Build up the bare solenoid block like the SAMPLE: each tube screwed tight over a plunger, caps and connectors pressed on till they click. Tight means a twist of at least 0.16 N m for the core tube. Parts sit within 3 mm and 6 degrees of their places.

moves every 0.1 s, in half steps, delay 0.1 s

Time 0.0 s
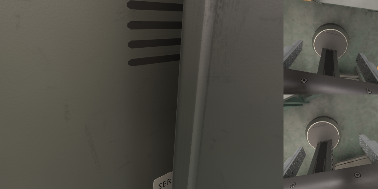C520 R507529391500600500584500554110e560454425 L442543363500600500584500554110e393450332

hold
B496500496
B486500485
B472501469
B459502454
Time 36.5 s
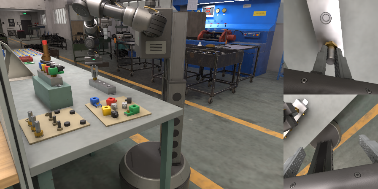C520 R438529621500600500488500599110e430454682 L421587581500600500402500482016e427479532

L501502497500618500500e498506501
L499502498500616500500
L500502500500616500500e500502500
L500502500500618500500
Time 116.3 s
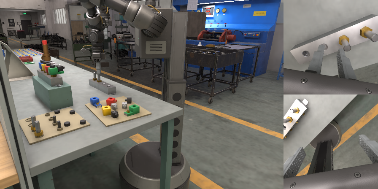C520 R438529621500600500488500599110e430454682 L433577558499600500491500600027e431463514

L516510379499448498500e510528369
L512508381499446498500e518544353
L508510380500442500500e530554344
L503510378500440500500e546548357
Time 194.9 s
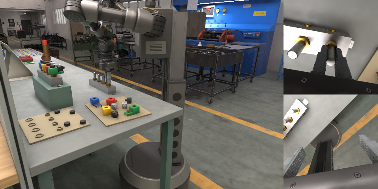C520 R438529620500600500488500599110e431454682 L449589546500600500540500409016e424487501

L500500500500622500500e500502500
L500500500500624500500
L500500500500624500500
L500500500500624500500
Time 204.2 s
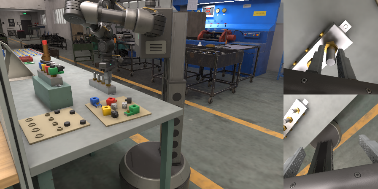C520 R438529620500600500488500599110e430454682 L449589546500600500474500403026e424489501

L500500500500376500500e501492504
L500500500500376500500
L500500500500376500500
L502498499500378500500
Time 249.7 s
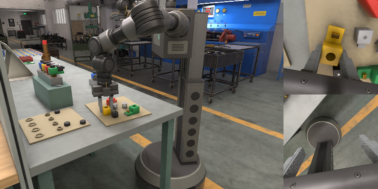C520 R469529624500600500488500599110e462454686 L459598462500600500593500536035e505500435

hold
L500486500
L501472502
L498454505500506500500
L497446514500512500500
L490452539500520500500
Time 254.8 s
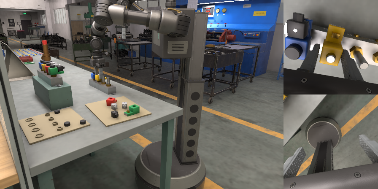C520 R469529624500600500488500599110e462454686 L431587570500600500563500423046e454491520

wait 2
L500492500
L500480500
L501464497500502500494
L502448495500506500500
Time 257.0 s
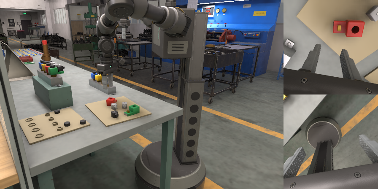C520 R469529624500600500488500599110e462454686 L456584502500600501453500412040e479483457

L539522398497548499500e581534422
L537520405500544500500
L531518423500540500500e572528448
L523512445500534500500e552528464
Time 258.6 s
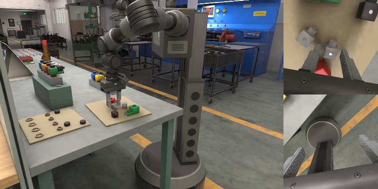C520 R469529624500600500488500599110e462454686 L466599477500600500417500444040e500499437

L501504502500500500500
hold
L500500500500500500460
hold
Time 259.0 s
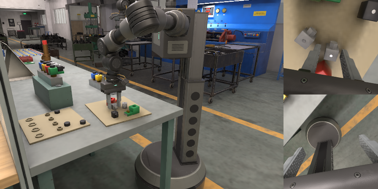C520 R469529624500600500488500599110e462454686 L466600477500600500417500444040e500499437

hold
hold
hold
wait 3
L500486500
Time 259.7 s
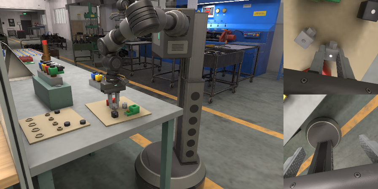C520 R469529624500600500488500599110e462454686 L466600477500600500417500444023e500499437

L501470502500498500500
L499448507500490500500
L496438517499480498500
L488444539500470500500
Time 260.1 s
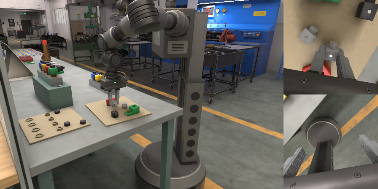C520 R469529624500600500488500599110e462454686 L466595477500600500419500442023e501497437

L480460564500464500500
L475472588500460500500
L468474603500458500500
L467476610502454499500
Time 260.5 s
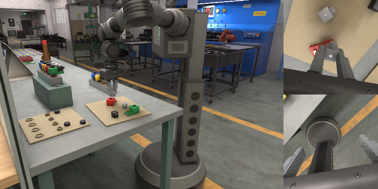C520 R469529624500600500488500599110e462454686 L462585491499600500437499422023e489491446

L467476612502452499500
L469476610500448500500
L469474611500446500500e427476596
L467474612500446500500e435472595
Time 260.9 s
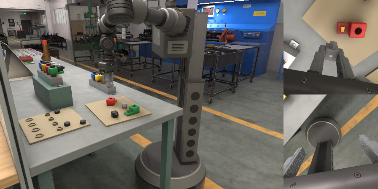C520 R469529624500600500488500599110e462454686 L456580512500600500466500406023e473487463

L467474612502446499500e445460604
L469478610500446500500e450464606
L469482610500446500500e456478604
L467490612501448502500e458498605
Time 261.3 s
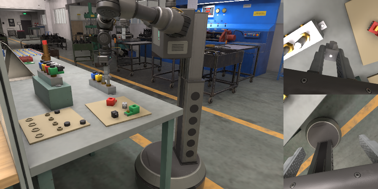C520 R469529624500600500488500599110e462454686 L449576534500600499502499400023e463481484

L467496612501448502500e463508606
L466500613500450500500e467514606
L467500612502454499500e475512605
L470500607501458502500e483508602
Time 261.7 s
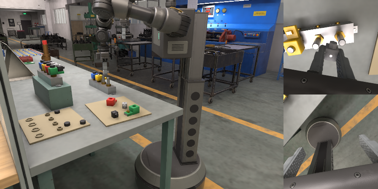C520 R469529624500600500488500599110e462454686 L444575554500600499533499405023e458482499

L474500597501462502500e493494600
L479502571501468502500e498494574
L486504545500472500500e500500548
L493504520500482500500
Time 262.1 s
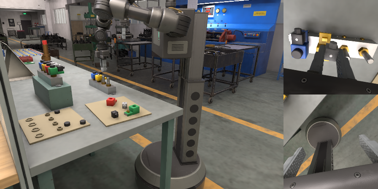C520 R469529624500600500488500599110e462454686 L438575574500600500558500419023e455483520

hold
hold
hold
hold
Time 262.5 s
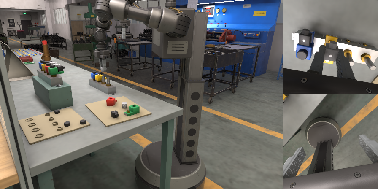C520 R469529624500600500488500599110e462454686 L437576575500600500563500422023e455483522

L502516499
L502532499
L502538499
L498532501
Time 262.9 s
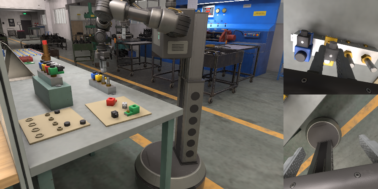C520 R469529624500600500488500599110e462454686 L438580575500600500562499422023e455486522

L500526500
L500520500
L499516498501500502500
L500518500
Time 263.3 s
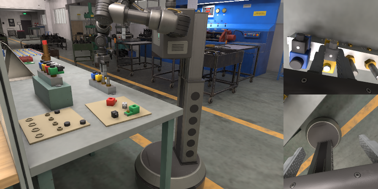C520 R469529624500600500488500599110e462454686 L438584575500600500562500422023e454489522

L500520500
L500520500
hold
hold
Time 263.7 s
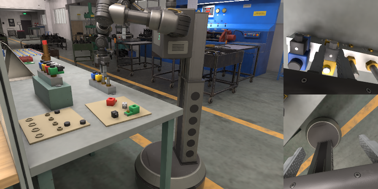C520 R469529624500600500488500599110e462454686 L437586575499600500562500422023e454491522

L500504500
L500498500
hold
hold
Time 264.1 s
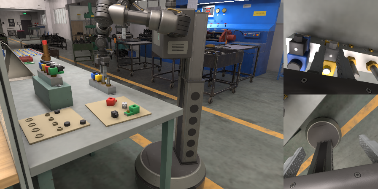C520 R469529624500600500488500599110e462454686 L437586575500600500562500422023e454490522

hold
L502498499500500500511
hold
L500498500
hold
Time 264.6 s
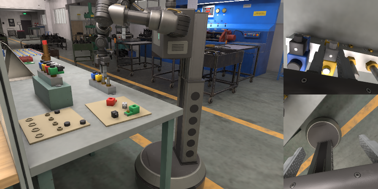C520 R469529624500600500488500599110e462454686 L438586575500600500562500422034e454490522

hold
hold
L500498500
L500486500
L501472497500498500506
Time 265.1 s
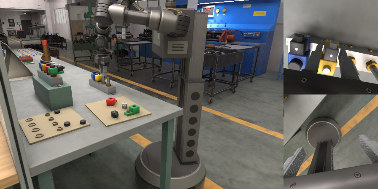C520 R469529624500600500488500599110e462454686 L437585575500600500562500422034e454490522

L502458488500492500500
L501456476500486500500
L500468446500478500500
L500486414500474500500e507486422
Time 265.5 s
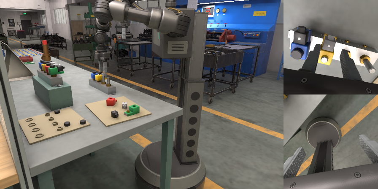C520 R469529624500600500488500599110e462454686 L438577570500600500569500427040e455485516

L500498388500472500500e512492396
L501500379500472500500e518496389
L503504374499470498500e525502384
L502506376499470498500e530504391
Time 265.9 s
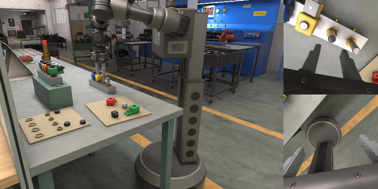C520 R469529624500600500488500599110e462454686 L438577551499600500580500440040e457484501

L500510377500470500500e535508395
L502514376500472500500e540510400
L502518376500472500500e544512405
L502518376500472500500
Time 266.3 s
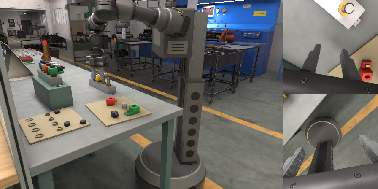C520 R469529624500600500488500599110e462454686 L438579527500600500590500457040e464485480

L502518376500470500500
L500516377499472498500
L500516377499472498500
L500516377498472501500
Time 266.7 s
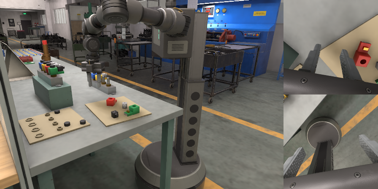C520 R469529624500600500488500599110e462454686 L438582502500600501597500476040e473488462

L501516379498470501500e555510439
L502516376498470501500e551508449
L500514377500470500500e549508455
L501514379500472500500
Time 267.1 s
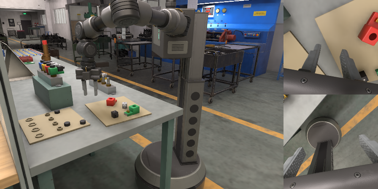C520 R469529624500600500488500599110e462454686 L438586478500600500600500496040e484491450

L501516379500472500500
L500518377498472501500
L501516383498472501500
L502514392498472501500
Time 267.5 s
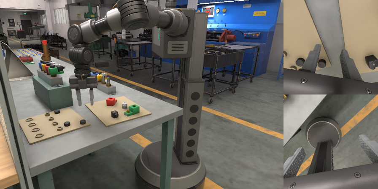C520 R469529624500600500488500599110e462454686 L438589451500600500598500517040e493495442

L502510419498470501500
L501506448498472501500
L499502477500482500500
hold
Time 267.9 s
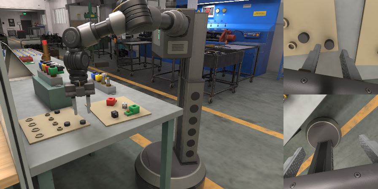C520 R469529624500600500488500599110e462454686 L438591439500600500594500534040e494498441

hold
hold
L500500500
L500506500
L498518501
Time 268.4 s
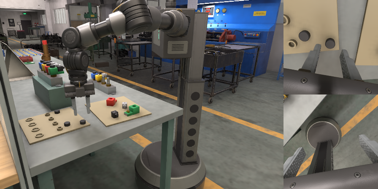C520 R469529624500600500488500599110e462454686 L438591439500600500594500535040e494498441

L498532501e490510506
L498544501
L500542500
L500534500
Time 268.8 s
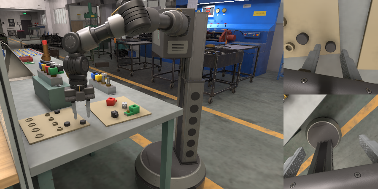C520 R469529624500600500488500599110e462454686 L438596439500600500594500535040e493500442

L500518500
L500506500
hold
L502500499498500501460
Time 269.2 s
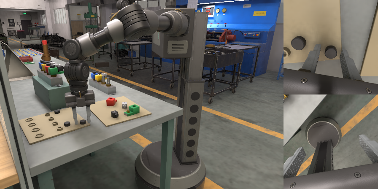C520 R469529624500600500488500599110e462454686 L438601439500600500594500535040e492502442

hold
L500500500500500500500
hold
hold
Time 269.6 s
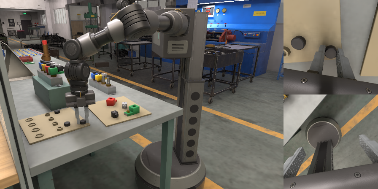C520 R469529624500600500488500599110e462454686 L438601439500600500594500535023e492502442

hold
L501486502
L500474504
L499466520500508500500
L499466541500518500500
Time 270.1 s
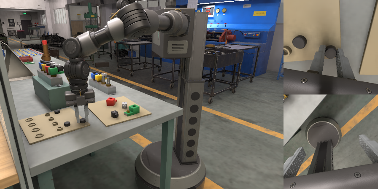C520 R469529624500600500488500599110e462454686 L438598440500600500594500534023e493500442

L499472574500526500500
L498476596500526500500
L498480613500526500500e476480520
L497480616502526499500
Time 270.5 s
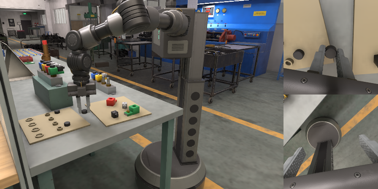C520 R469529624500600500488500599110e462454686 L437593452500600500598500521023e492497442

L495480616502526499500
L495480616502526499500
L494480614500526500500
L496482614500526500500e451484550
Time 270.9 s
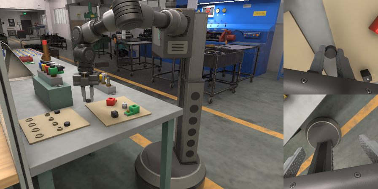C520 R469529624500600500488500599110e462454686 L437589474500600500600500503023e485494448

L495480616500526500500e448482558
L495480616502526499500e446482565
L495480616502524499500
L495480616502524499500
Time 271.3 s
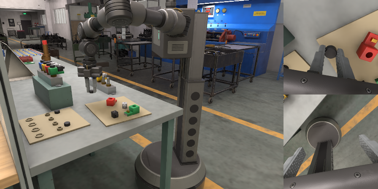C520 R469529624500600500488500599110e462454686 L436585500500600500599500483023e473490462

L494482614500526500500
L492480615500526500500
L492480613500526500500e456482589
L491480616500526500500
